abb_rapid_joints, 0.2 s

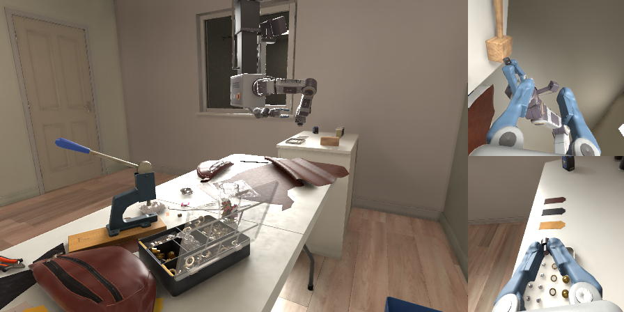R joints 94 36 42 111 -20 13 -97, 410 -24 141, 45 78 -44, 87 -50 0, 6. L joints 44 62 80 132 -40 9 131, 353 79 213, 71 -71 0, 0 0 100, 30. Torso joints 528. Base. Camera -602 -1771 363, 27 94 -23, 96 -28 -1
T_ROB_R: MoveAbsJ [93.9,35.6,41.9,111.0,-20.2,13.4,-97.0], vmax, fine, tool0;
T_ROB_R: g_MoveTo 5.5;
T_ROB_L: MoveAbsJ [44.3,61.9,80.2,132.0,-39.6,9.1,130.9], vmax, fine, tool0;
T_ROB_L: g_MoveTo 30.3;
Set_torso [528.0];
Set_base [0.0,0.0,0.0];

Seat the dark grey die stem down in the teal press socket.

T_ROB_R: MoveAbsJ [88.4,38.1,43.3,112.5,-34.4,11.1,-105.9], vmax, fine, tool0;
T_ROB_R: g_MoveTo 0.0;
T_ROB_L: MoveAbsJ [45.2,56.2,81.0,129.7,-39.4,13.1,130.4], vmax, fine, tool0;
Set_base [0.0,-0.1,0.0];
